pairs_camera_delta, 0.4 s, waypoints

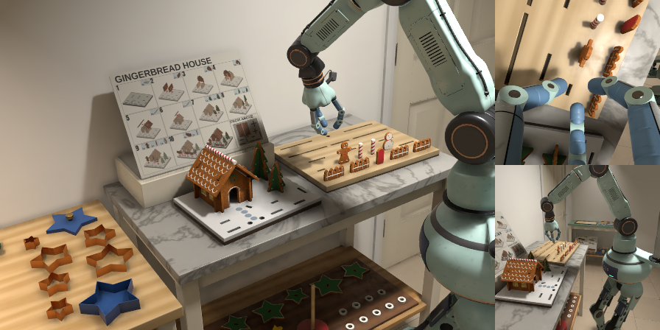R 235 -114 1611, 33 77 55, 37 43 -82, 28, tips 0 -22 146, 19 11 146, -19 11 146. Camera 1628, -5 -90 -44

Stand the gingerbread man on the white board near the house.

position x=+47 y=+28 z=+26 rotation rx=-1.4 ry=-5.4 rz=-6.8 index index_x=+0 index_y=+0 index_z=+0 middle middle_x=+0 middle_y=+0 middle_z=+0
